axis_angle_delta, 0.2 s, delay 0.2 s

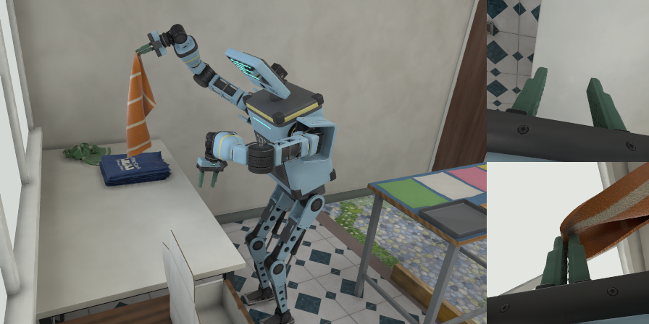R 612 -414 1466, 88 -21 -42, -41 11 -91, 4. L 444 79 971, 18 -1 -98, 98 0 18, 49. Base. Camera 997 1517 1769, -41 -82 -40, -90 43 6

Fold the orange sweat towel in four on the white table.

right position: -0.1 1.5 -0.2; rotation: -0.02 0.01 1.00 0.5; gripper: 0.0
left position: 0.0 0.8 0.0; rotation: -0.01 0.45 0.89 1.1; gripper: 5.2
base: 0.0 0.0 0.0
